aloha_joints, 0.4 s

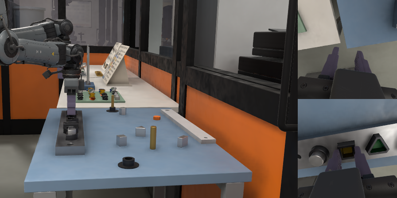R joints 3 -3 -51 86 14 -90 47, 315 66 56, 0 0 -100, -16 -99 0, 31. L joints -11 -5 24 117 0 -106 -55, 330 376 151, 0 0 -100, -52 -86 0, 37. Torso joints 588. Base. Camera 100 -1255 333, 36 92 -17, 93 -36 3
[-0.184, -0.090, 0.421, 2.050, -0.009, -1.845, -0.965, 0.39, 0.046, -0.060, -0.888, 1.499, 0.241, -1.575, 0.812, 0.33, 0.588, 0.000, 0.000, 0.000]

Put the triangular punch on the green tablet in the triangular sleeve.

[-0.184, -0.091, 0.421, 2.050, -0.009, -1.845, -0.964, 0.39, 0.060, -0.043, -0.823, 1.574, 0.240, -1.646, 0.782, 0.50, 0.588, 0.000, 0.000, 0.000]
